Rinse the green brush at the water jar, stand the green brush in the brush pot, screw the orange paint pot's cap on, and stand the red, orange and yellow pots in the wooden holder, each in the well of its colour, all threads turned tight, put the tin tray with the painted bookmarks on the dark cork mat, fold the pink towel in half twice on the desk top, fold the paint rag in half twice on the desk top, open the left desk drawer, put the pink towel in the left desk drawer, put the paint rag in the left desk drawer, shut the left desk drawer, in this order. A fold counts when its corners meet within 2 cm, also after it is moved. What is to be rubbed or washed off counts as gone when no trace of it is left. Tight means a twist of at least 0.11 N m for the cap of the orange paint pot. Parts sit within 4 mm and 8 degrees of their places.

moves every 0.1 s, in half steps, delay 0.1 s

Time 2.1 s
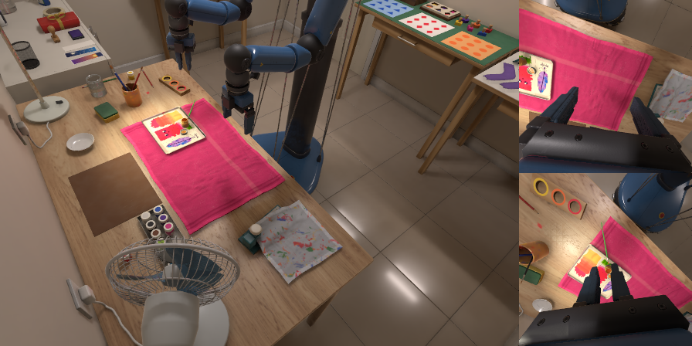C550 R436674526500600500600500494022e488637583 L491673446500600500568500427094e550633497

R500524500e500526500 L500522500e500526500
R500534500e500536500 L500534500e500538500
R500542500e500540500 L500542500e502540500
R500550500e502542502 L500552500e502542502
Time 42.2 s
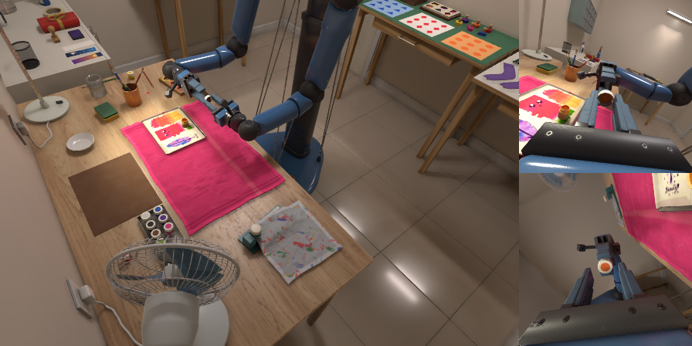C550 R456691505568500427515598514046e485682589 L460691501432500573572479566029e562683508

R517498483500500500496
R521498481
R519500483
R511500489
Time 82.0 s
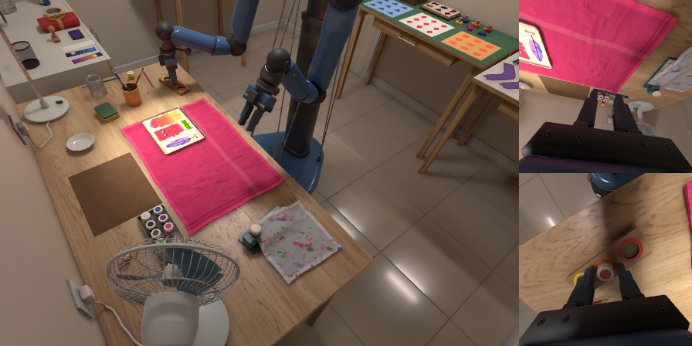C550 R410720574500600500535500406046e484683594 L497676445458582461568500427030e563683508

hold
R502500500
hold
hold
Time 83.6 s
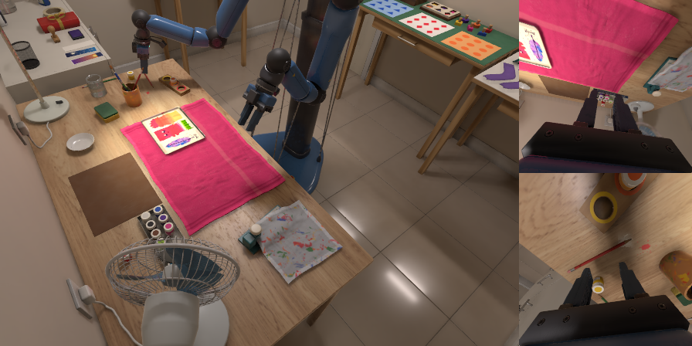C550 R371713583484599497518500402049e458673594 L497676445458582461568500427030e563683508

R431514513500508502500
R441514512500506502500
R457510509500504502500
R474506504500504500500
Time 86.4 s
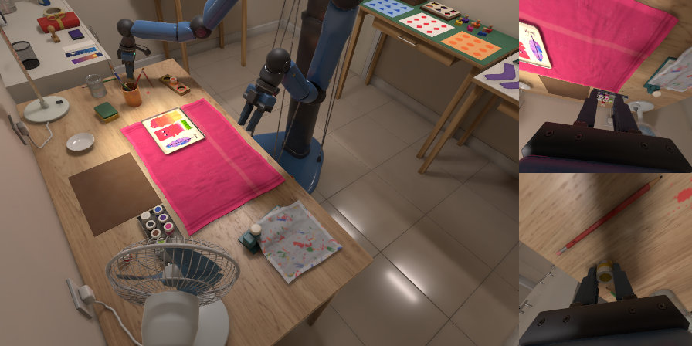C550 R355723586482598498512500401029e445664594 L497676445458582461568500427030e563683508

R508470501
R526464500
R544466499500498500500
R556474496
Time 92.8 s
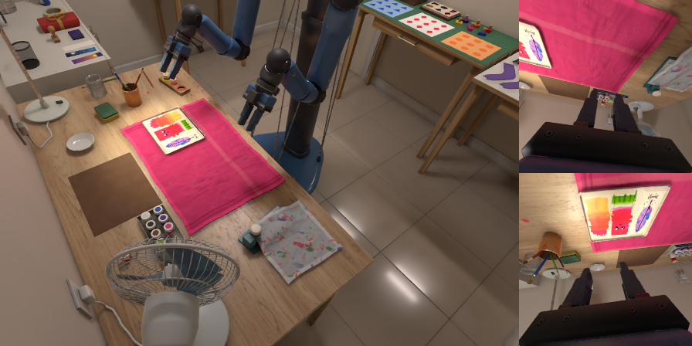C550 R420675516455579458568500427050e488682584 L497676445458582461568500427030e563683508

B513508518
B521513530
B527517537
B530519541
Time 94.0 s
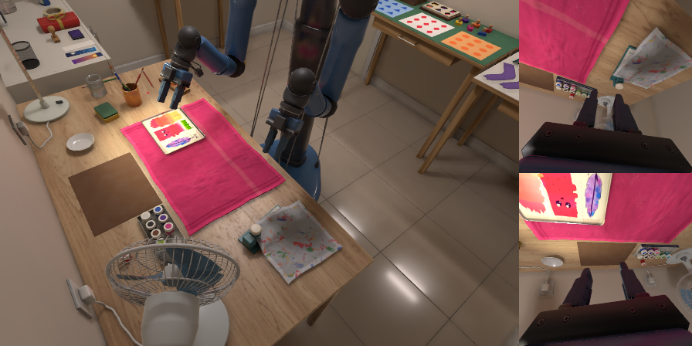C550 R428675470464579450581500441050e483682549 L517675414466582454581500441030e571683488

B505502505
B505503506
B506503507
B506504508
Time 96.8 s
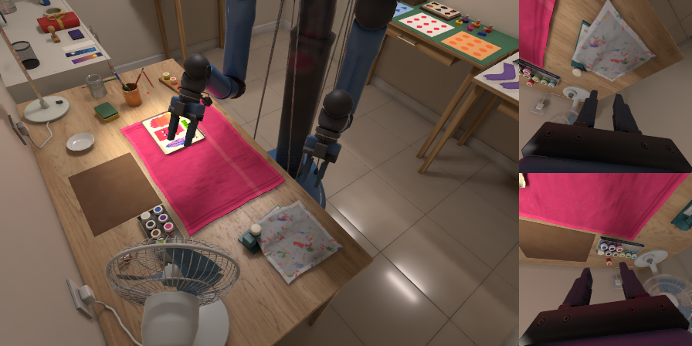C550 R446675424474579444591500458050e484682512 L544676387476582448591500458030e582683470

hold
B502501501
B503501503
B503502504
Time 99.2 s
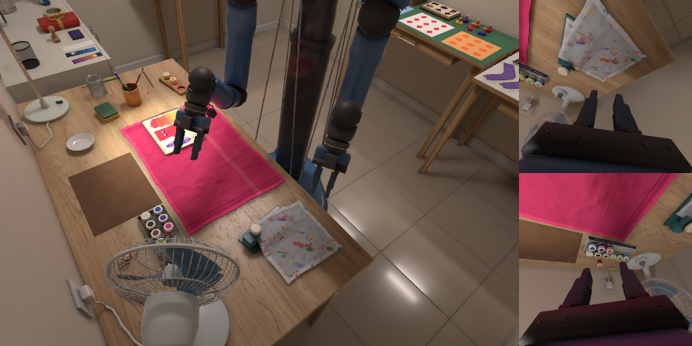C550 R451681414477579443593500462050e485686504 L552681381478582447592500462030e586687466

R500548500e502542506 L500546500e502542506
R500538500e500540500 L500540500e500540500
R500536500e500540498 L500538500e500540500
R500538500e500540500 L500538500e500540498
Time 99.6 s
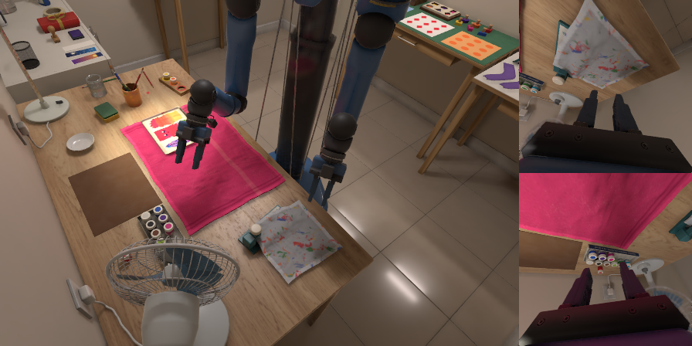C550 R451691414477579443592500462050e486695505 L552692381478582447592500462030e586696467

R500540500e500540500 L500538500e500540500
R500536502e500540498 L500536500e500540498
R500526502e497538492 L500526500e497538490
R500512500e497522492 L500512500e497522490
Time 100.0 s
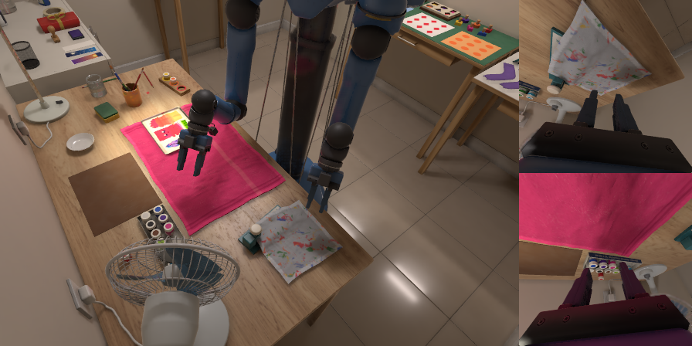C550 R451700414477579443593500462050e486704505 L552700381478582447592500462030e586705467

hold
hold
hold
hold
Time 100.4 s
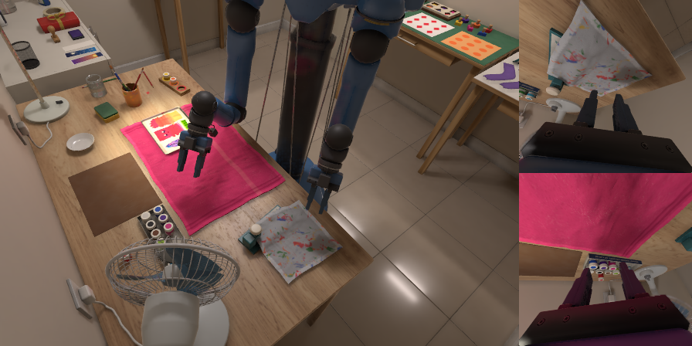C550 R451700414477579443593500462050e485707504 L551701381478582447592500462030e585708466

R487500483
R473500462500502500500
R458502441 L500500500
R447506424500504500500
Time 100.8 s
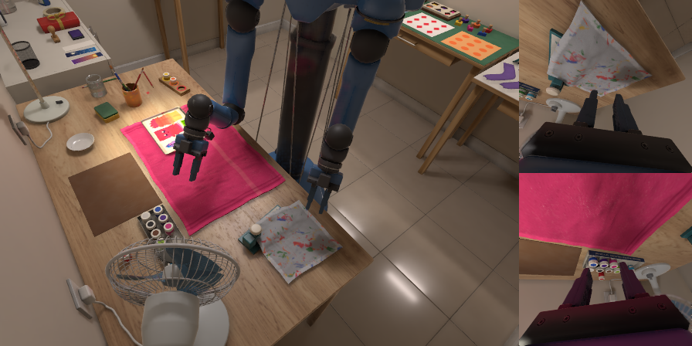C550 R447700408476579443592500461050e484706500 L552701381478582447592500462030e586708466

R444508418
R444510418502504500500
R444510420
R444512418500502500500
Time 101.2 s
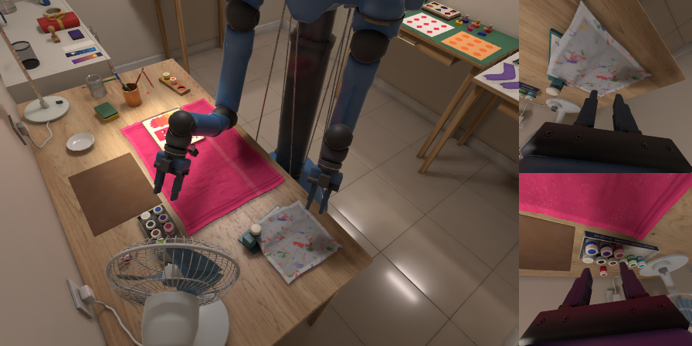C550 R435703390475580445591500459050e477700486 L552701381478582447593500462030e586708466

R446516418500502500500
R448518418500504500500
R450524418
R452530420500502500500
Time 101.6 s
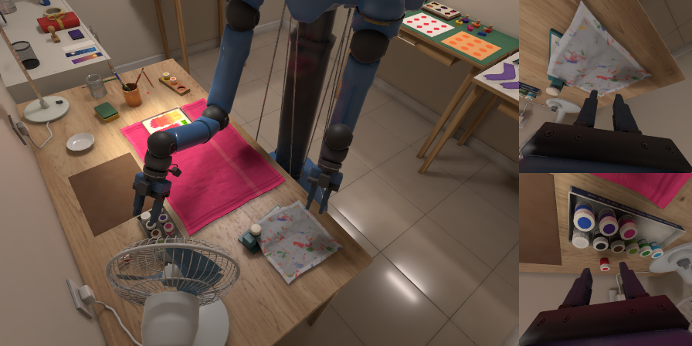C550 R423707372474580446590500457050e469691473 L552701381478582447592500462030e586708466

R457532429502502498500
R466530439
R477524458
R484516473
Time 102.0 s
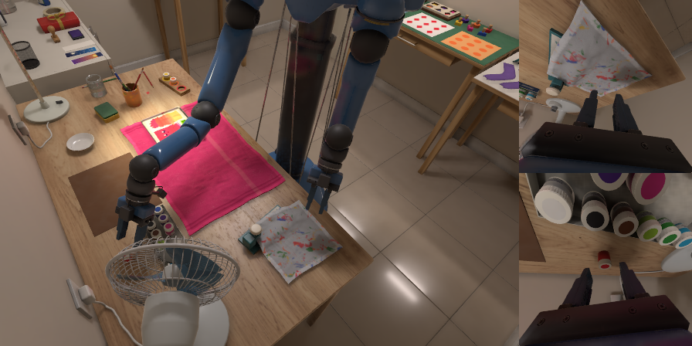C550 R414714357475581447590500456050e463678461 L552701381478582447593500462030e586708466

R491508485
R496502494
hold
hold
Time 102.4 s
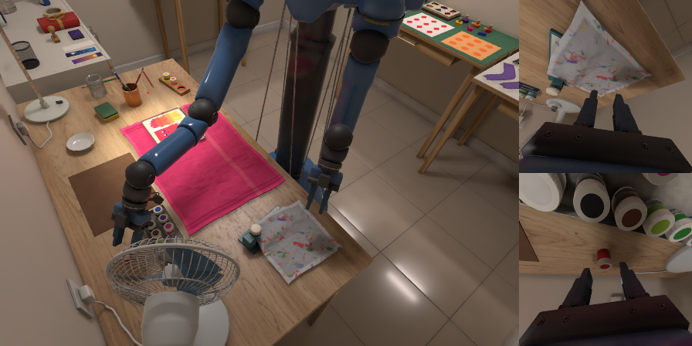C550 R412715354474581447590500456050e461673457 L552701381478582447592500462030e586708466

hold
R498514496500500500496
R495526490
R493530485500502500495
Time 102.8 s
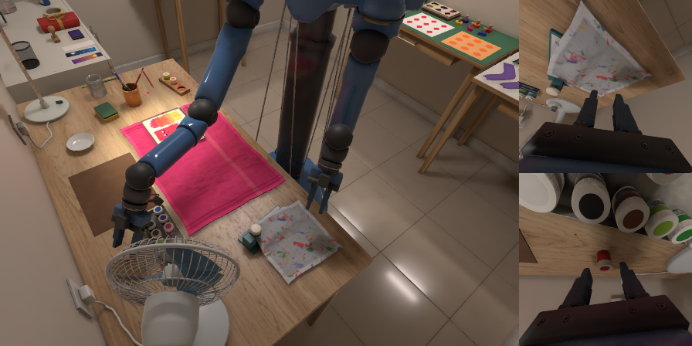C550 R412718353474581447590500456050e461672457 L552701381478582447592500462030e586708466

R495528488
R498516494
R500504500500500500497
R500498500
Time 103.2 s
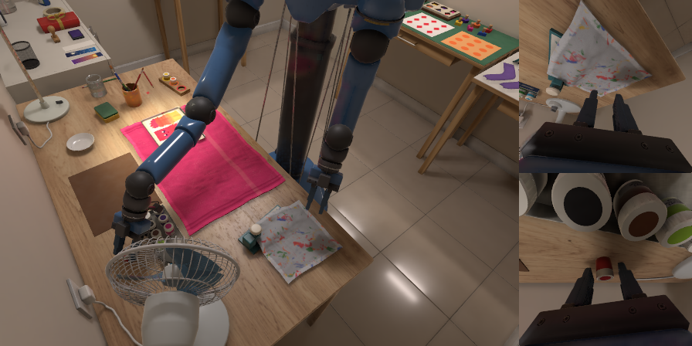C550 R411722351474581447590500455042e460668454 L552701381478582447592500462030e586708466

R500498500500500500495
hold
R500500500500498500495
hold
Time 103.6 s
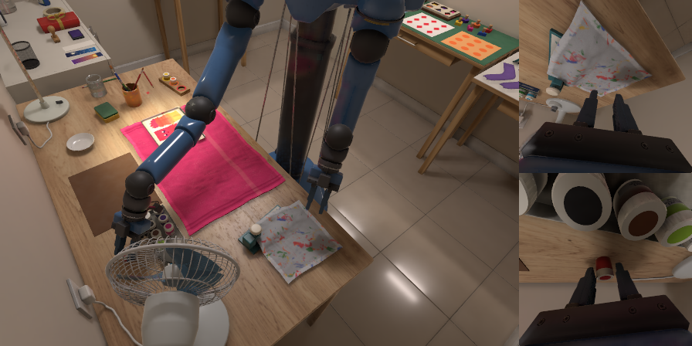C550 R411722351474581447590500456032e460668454 L552701381478582447592500462030e586708466

R500498500500500500495
R500498500
R500500500500500500495
hold
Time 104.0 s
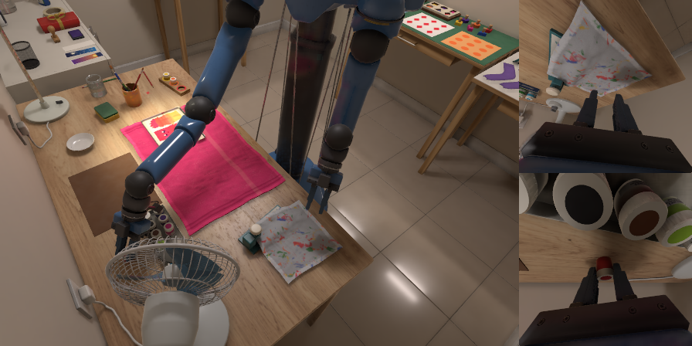C550 R411722351474581447590500456029e460668454 L552701381478582447592500462030e586708466

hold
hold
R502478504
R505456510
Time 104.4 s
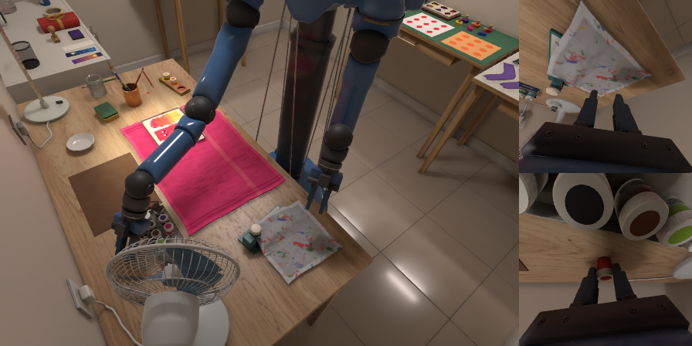C550 R411722351474581447590500456029e460668454 L552701381478582447592500462030e586708466

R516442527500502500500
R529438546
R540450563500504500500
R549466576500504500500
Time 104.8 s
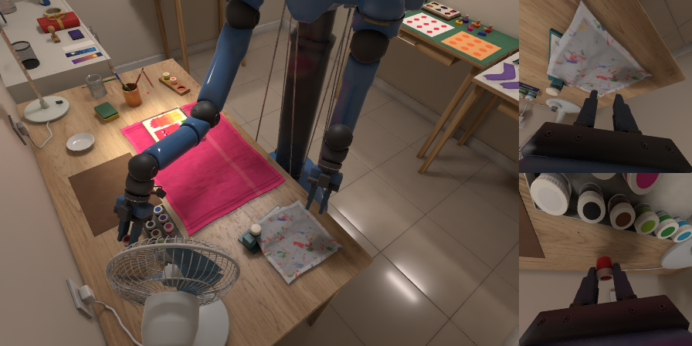C550 R415709359474581447589500455029e463676460 L552701381478582447592500462030e586708466

R554482580502506500500
R556490582502508500500
R556496584500510500500
R556500582500510500500
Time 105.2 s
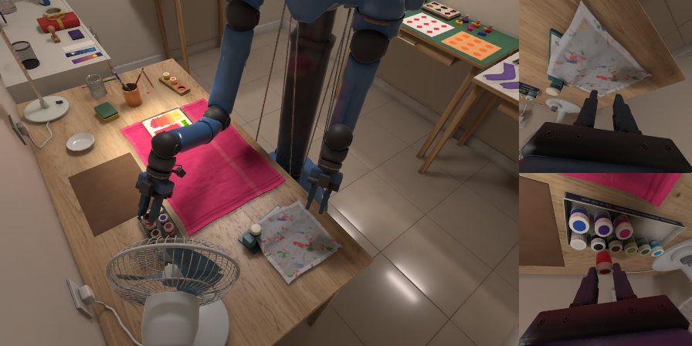C550 R427705377471581449587500450029e471690472 L552701381478582447592500462030e586708466

R556502582502512500500
R556502582502512500500
R556502582500514500500
R556502582500514500500
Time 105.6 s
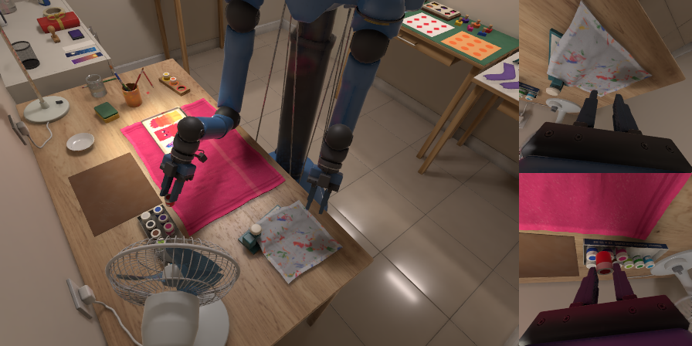C550 R440705395466581451582500443029e479700485 L552701381478582447592500462030e586708466

R551502576502514500500
R543502565502514498500
R535502549502510498500
R526502534500508500500
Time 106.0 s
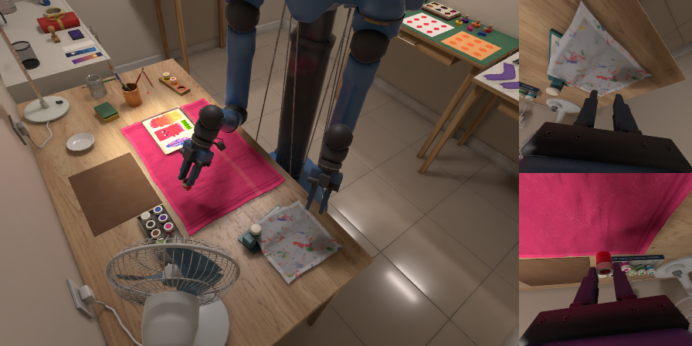C550 R450705410462581455576500435029e486706498 L552701381478582447592500462030e586708466

R513502519
hold
R500500500
hold
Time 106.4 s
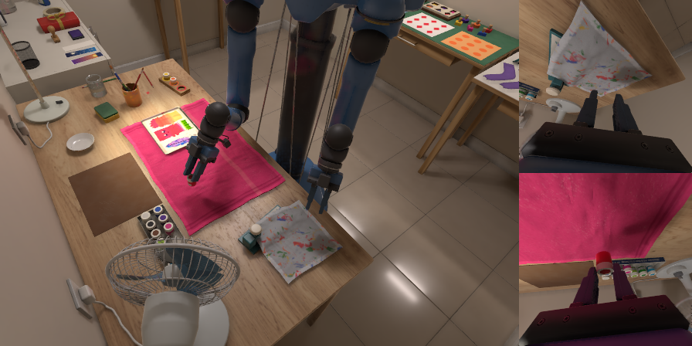C550 R453705414460581456574500433029e488707502 L552701381478582447592500462030e586708466

hold
B499498494
B497494481
B494489467
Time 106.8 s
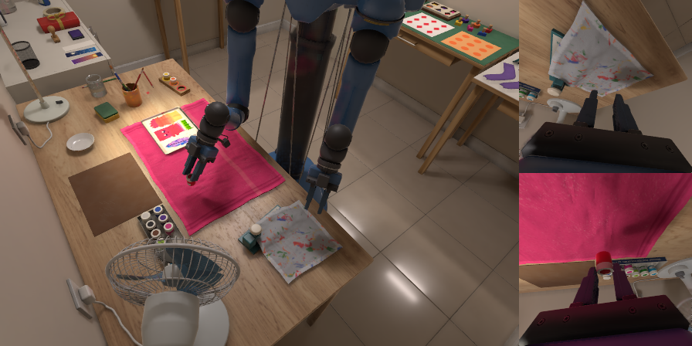C550 R451705415460581457573500432029e488707502 L550701381477582447592500461030e585708466

B491484455
B489481444
B487478436
B486477431
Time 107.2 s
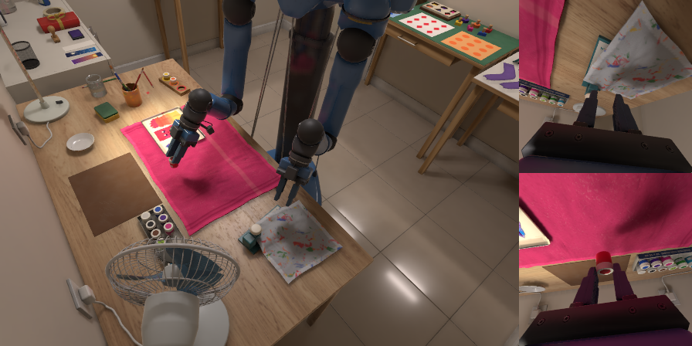C550 R431706438454581463562500421029e481707516 L523701390470582451585500447030e573708468

B486477429
B486477428
B486478431
B488480438
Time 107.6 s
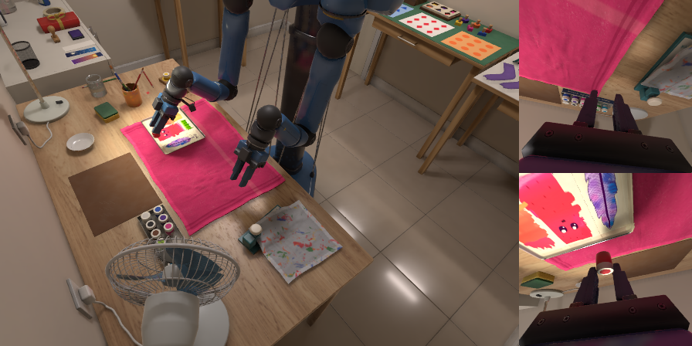C550 R409706476447581474543500410029e475707541 L488701409460582459571500430030e554708474

B490483447
B492486458
B494490470
B497495484
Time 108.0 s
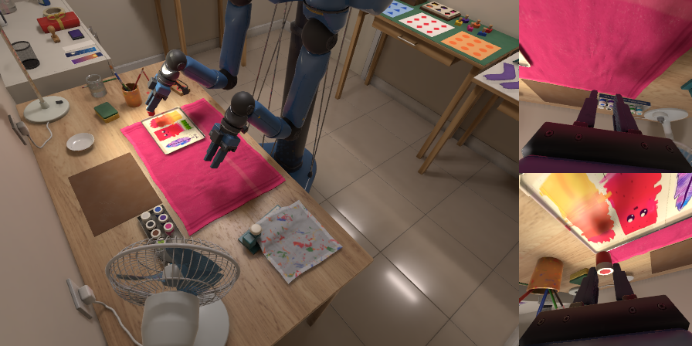C550 R399706506444581482529500404029e474707561 L467701427454582466560500420030e540708481

hold
hold
hold
hold
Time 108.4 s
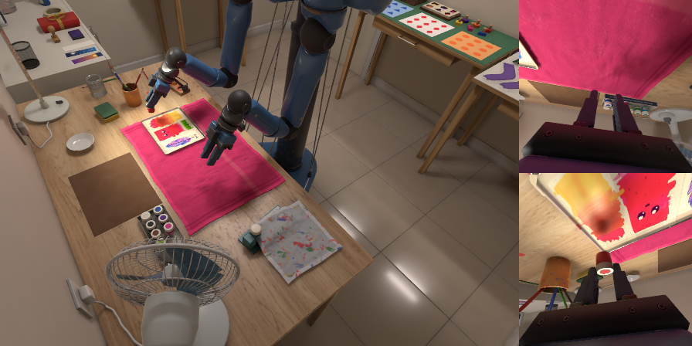C550 R398705508443581484528500404029e475707564 L465701428453582467559500419030e539708483

hold
hold
hold
hold
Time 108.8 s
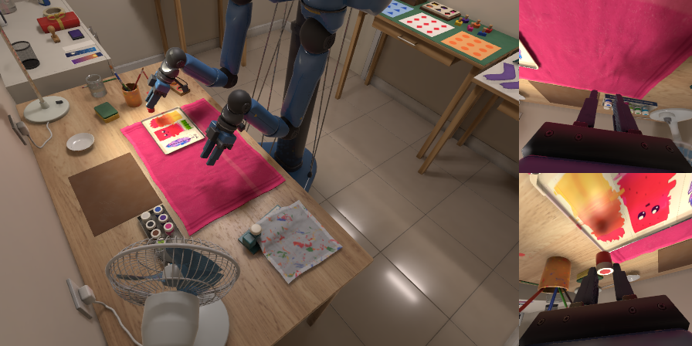C550 R398705508443581484528500404029e474707564 L465701429453582466559500419030e539708483

R509502515500508500500
R518506533500516500500
R526510552500524500500
R533514567500532500500
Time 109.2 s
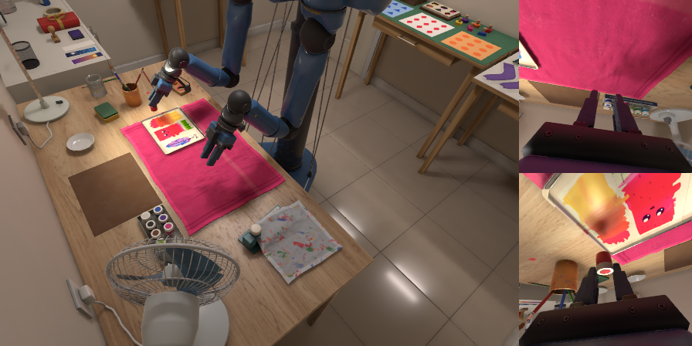C550 R401707513442581488520500402029e476707566 L465701429454582466559500419030e539708483

R535514575500534500500
R533514577500534500500
R531516576502536500500
R531516576502536498500
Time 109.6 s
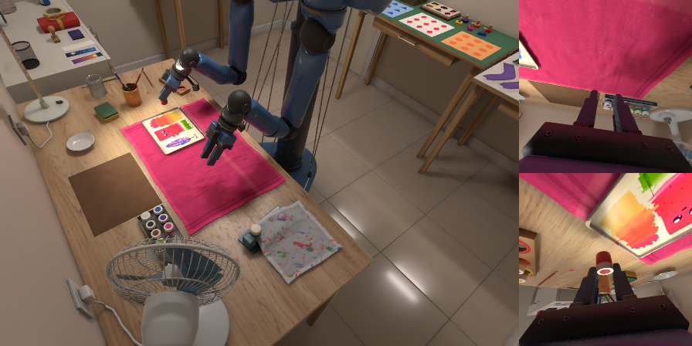C550 R408710530441581503494499400029e485709575 L465701429453582466559500419030e539708483

R529514576500534498500
R527512578500536500500
R525512578502536500500
R523512578502534500500
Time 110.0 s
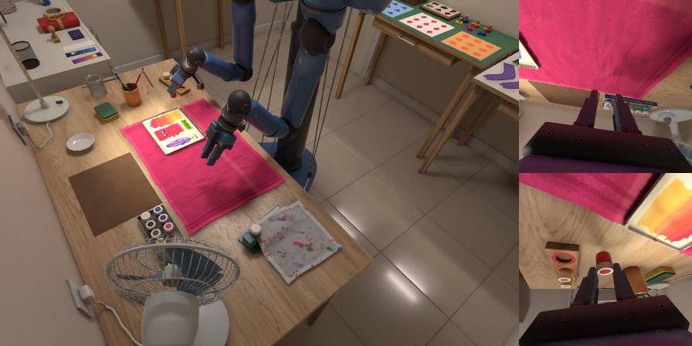C550 R414713547444581519467500406029e492710583 L465701429453582466559500419030e539708483

R519512574500530500500
R515512565500524500500
R511510549500516500500
R508510533502510500500
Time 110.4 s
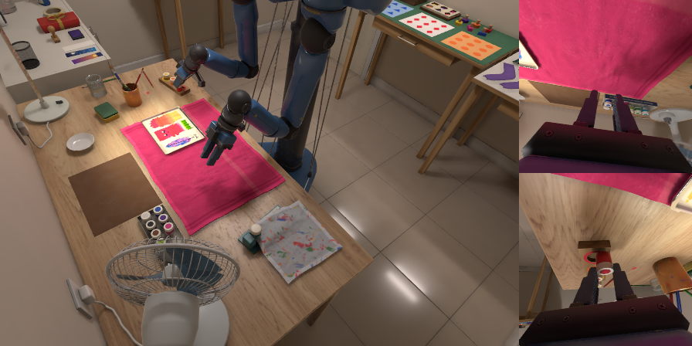C550 R418715562449581530448499415029e499709589 L465701429453582466559500419030e539708483

R503512518502504498500
R499510510
hold
R500498498500500500500
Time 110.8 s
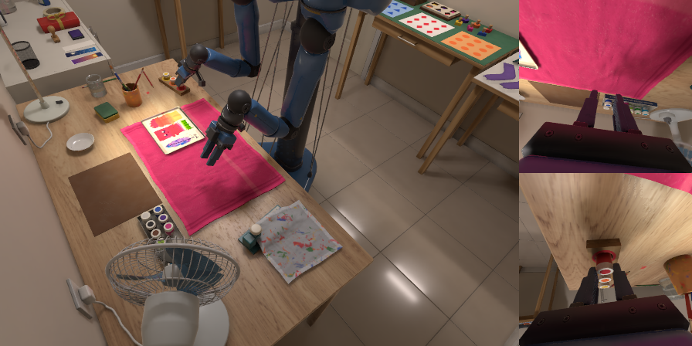C550 R419717566451581532445500416029e502708591 L465701429454582466559500419030e539708483

R500498498
hold
hold
hold
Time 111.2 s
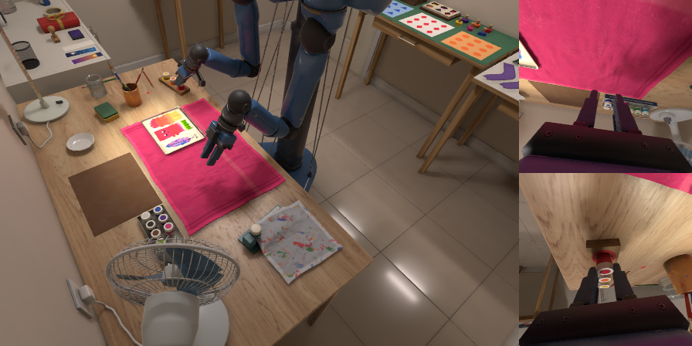C550 R419717566451581532445500416029e502708591 L465701429453582466559500419030e539708483

hold
R500500498
hold
hold
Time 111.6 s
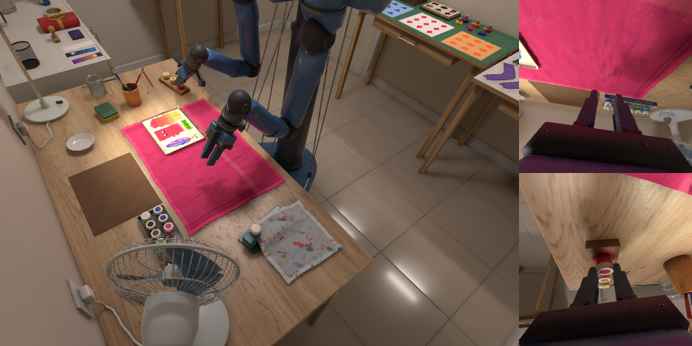C550 R419717565451581532445500416029e502708591 L465701429453582466559500419030e539708483

hold
R500502500
R500504500
R500506502
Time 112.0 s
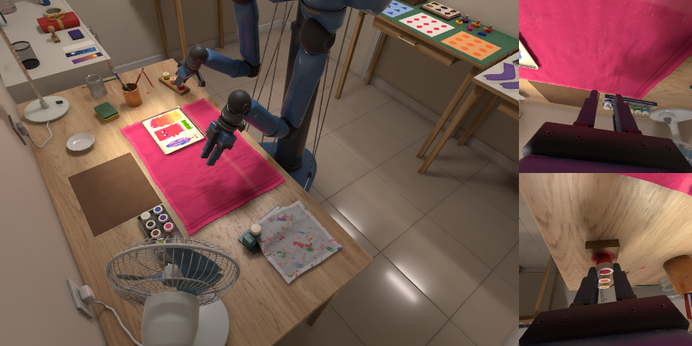C550 R419717565451581532445500416029e502708591 L465701429453582466559500419030e539708483

R500506502
R500504500
hold
hold
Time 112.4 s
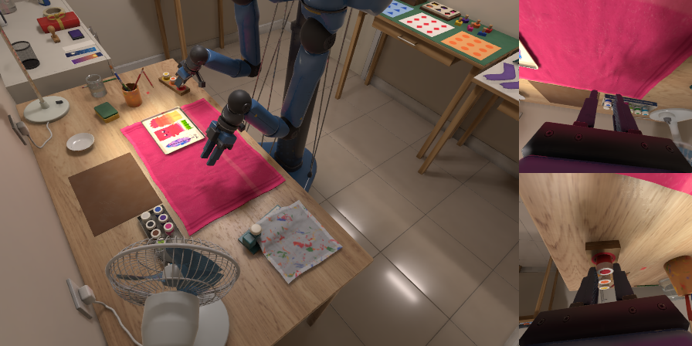C550 R419718565450581532445500416029e502708591 L465701429453582466559500419030e539708483

R500504500500500498517
hold
hold
hold
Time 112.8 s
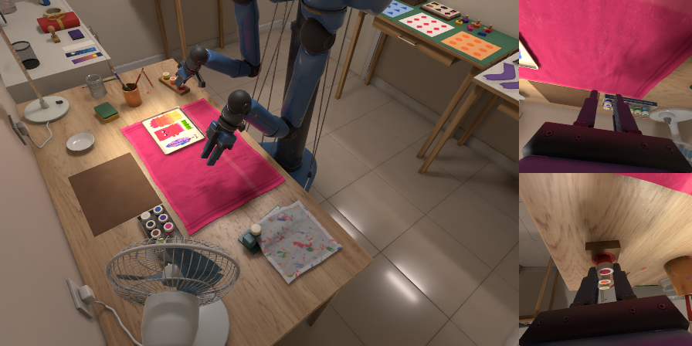C550 R419718565451581532445500416029e502708591 L465701429453582466559500419030e539708483

hold
hold
hold
hold
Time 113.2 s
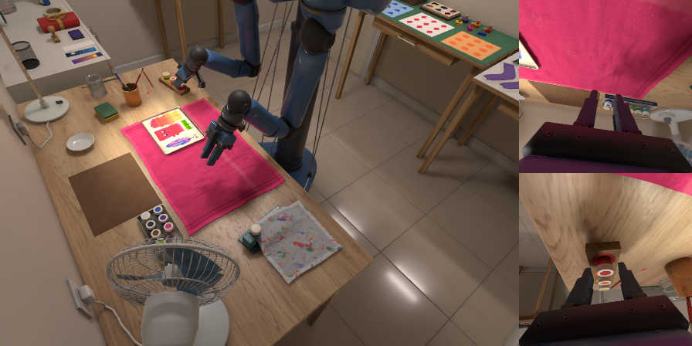C550 R419718565451581532445500416046e502708591 L465701429454582466559500419030e539708483

R505482490500496504500 L491504513
R510468479502488506497 L480510529
R510474469504478504500 L471514542
R509484459504472502500 L466518550500500498500
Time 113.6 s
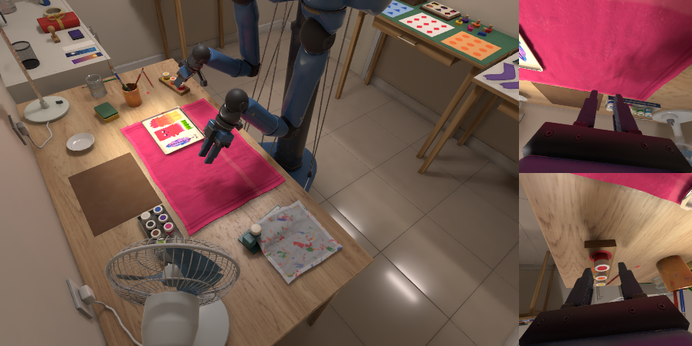C550 R420714562447579530451500413044e502708592 L462702433454582466559500419030e539708484

R499494452502468502497 L466518550
R490500449500466500494 L469516544502500500497
R484502449500466498500 L473514538502500500500
R482500449498466498496 L475514534
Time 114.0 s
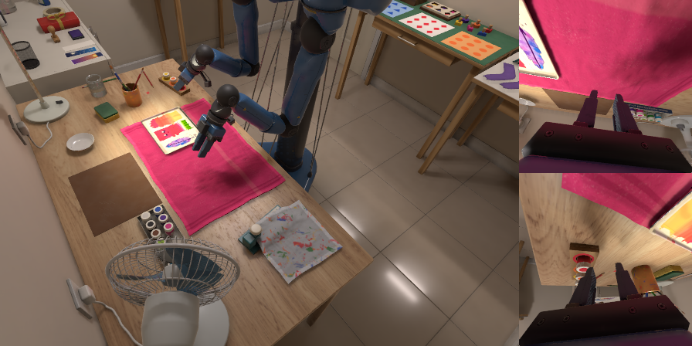C550 R419713551440579517474501404037e500708593 L455706443454583467559500419030e538708487

R480500448498466496500 L477514534
R480502448498468496497 L477514534
R477502450498468498500 L475514534
R479502452498466496500 L475514536500500500500
